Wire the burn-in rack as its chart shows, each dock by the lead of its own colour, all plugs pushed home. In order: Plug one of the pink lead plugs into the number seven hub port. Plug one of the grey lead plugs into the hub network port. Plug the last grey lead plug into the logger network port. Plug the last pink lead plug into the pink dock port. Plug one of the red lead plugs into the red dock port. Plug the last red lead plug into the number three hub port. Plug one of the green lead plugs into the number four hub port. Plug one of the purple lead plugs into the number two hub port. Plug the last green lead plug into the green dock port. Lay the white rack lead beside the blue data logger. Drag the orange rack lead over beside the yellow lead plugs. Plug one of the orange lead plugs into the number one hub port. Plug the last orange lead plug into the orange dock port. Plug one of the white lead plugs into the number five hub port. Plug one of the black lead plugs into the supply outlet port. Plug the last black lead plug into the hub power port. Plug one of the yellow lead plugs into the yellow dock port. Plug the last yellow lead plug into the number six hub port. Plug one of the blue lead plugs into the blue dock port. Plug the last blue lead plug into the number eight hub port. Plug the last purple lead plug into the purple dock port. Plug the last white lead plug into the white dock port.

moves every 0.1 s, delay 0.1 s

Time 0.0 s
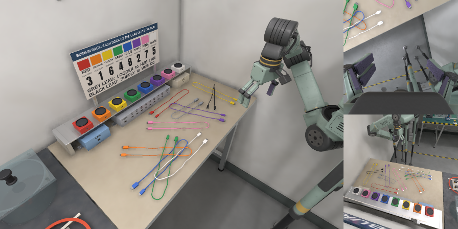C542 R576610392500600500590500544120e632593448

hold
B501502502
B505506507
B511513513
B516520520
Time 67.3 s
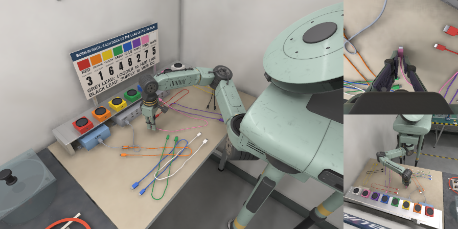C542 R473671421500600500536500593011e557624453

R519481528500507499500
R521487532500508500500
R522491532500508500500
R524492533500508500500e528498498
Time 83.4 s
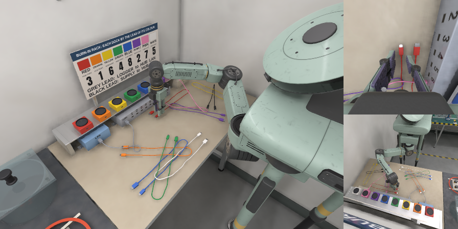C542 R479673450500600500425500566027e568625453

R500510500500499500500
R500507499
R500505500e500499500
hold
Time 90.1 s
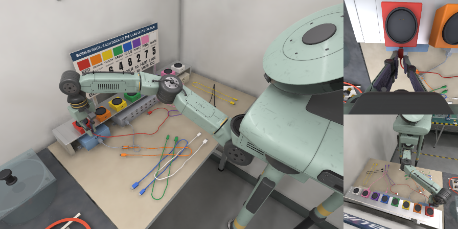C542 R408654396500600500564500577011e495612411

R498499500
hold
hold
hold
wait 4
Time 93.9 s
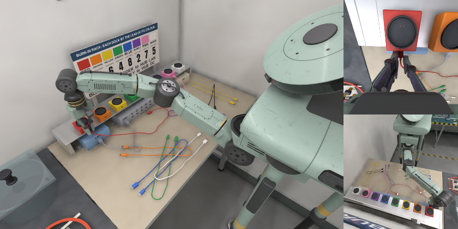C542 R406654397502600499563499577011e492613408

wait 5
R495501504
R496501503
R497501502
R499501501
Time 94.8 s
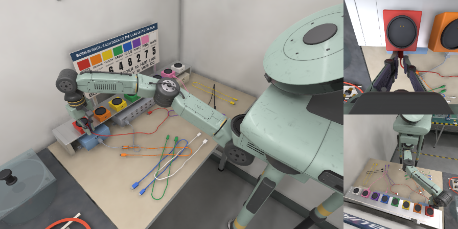C542 R406654397502600499563499577011e492613408

R500501500
R501501500
hold
hold
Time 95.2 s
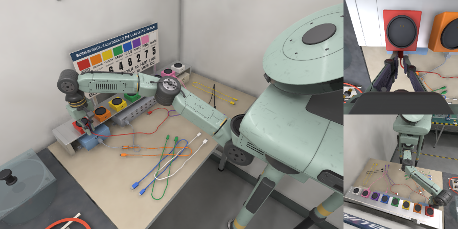C542 R406654397500600500563500577011e493613410

hold
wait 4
R501500500500500499514
hold
hold
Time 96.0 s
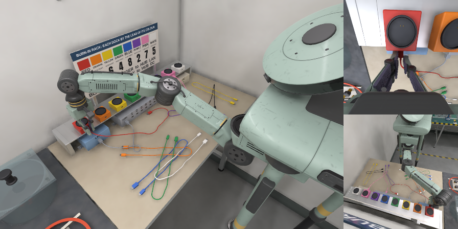C542 R406654397500600500563500577014e493613410

hold
hold
hold
R501490499
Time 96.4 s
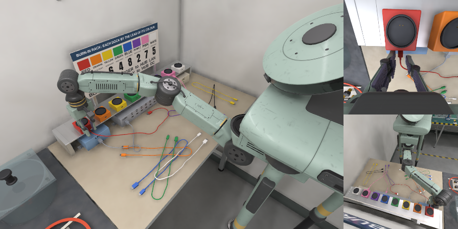C542 R406654397500600500563499577026e493613410

R505481500500498500500e504488499
R517480507500493501500
R529486515500487500500
R537494521499484500500
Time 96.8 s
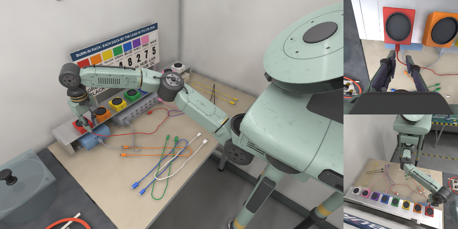C542 R411647399499600501558500581026e496609412

R539498522499483500500e537493536
R539500523500483499500
R539501524500482499500
R538501524500481499500e536499529
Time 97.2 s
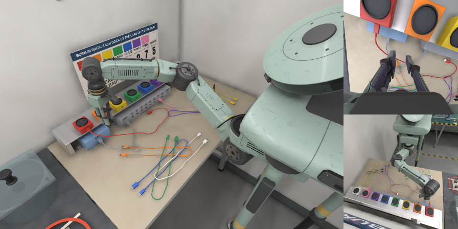C542 R427647408499600501536500593026e511606426

R537502524499482499500
R533503523500482499500
R529506525500482499500e529506518
R523507525501482499500
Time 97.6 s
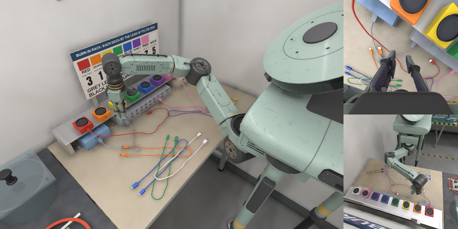C542 R442648418499600501510499599026e526607437

R520507524501482499500
R518508523502482499500
R517508523502483500500e520506511
R517509524502483500500
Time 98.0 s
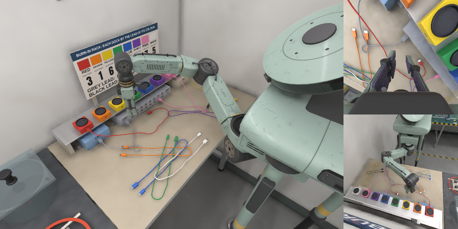C542 R450651428499600503484497599026e535610443

R517509524501483500500
R517509524501482500500
R516507524502482500500e521508508
R515507524502483501500
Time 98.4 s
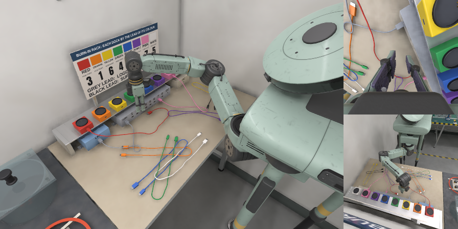C542 R456654437498600504462496593026e544614448

R515509524502483501500
R515510523501482501500
R515511522501483500500e520510506
R514519522501485500500
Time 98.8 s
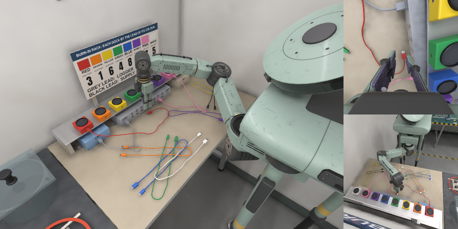C542 R464658448495600505437493578026e553619451

R512527521501488501500
R508529515
R504522509501498500500e507510503
R501512504
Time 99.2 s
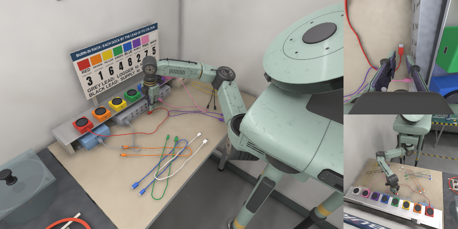C542 R468669455493600506427491568026e560626453

R500504501500500500500
hold
hold
hold
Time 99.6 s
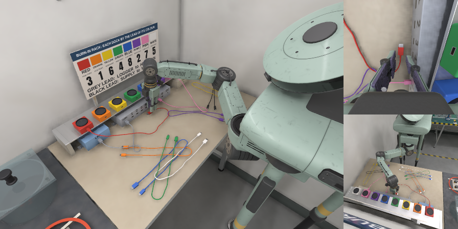C542 R468670456493600506427491568026e561627454

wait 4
R501502500500501500500
R501505501500502500500
R502508501500503500500
R502510501
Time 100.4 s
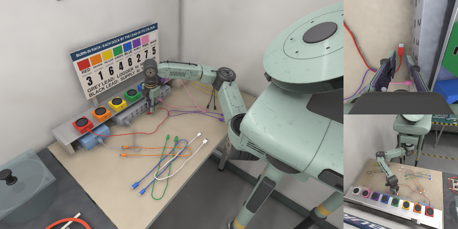C542 R469672456494600506428491569026e561627454

R502510501500501500500
R501510500500501500500
R500508500
R500506499
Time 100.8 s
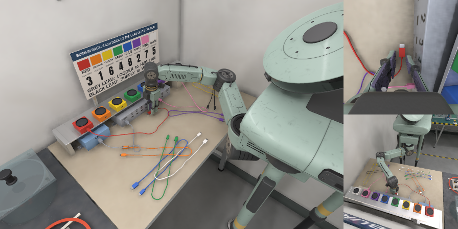C542 R469676456494600506430491571026e562630454

R500503500
R500501500
hold
hold
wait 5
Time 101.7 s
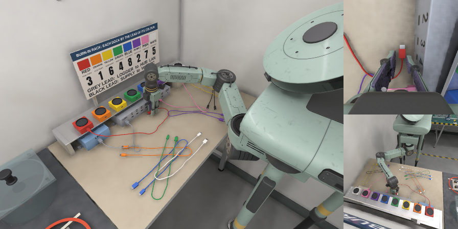C542 R469677456494600506430491571026e562631454

R500500500500500500483
hold
hold
hold
hold
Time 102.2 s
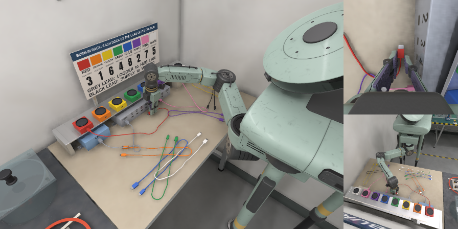C542 R469677456494600506430491571016e562631454

hold
hold
hold
hold
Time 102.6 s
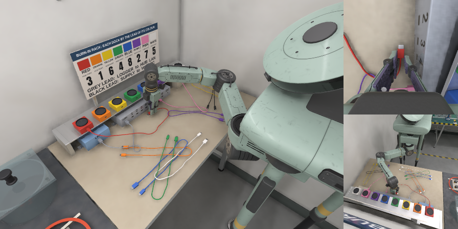C542 R469677456494600506430491571015e562631454

hold
R502493495500504500500e501492498
R504486490500508500500
R504486489500513500500
R502492491500516500500
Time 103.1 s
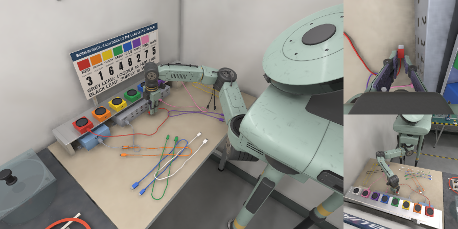C542 R470673453494600507436491576015e563628454

R501497492500518500500
R500498493500519500500
R500498493499519500500e496492498
R499499493499518499500
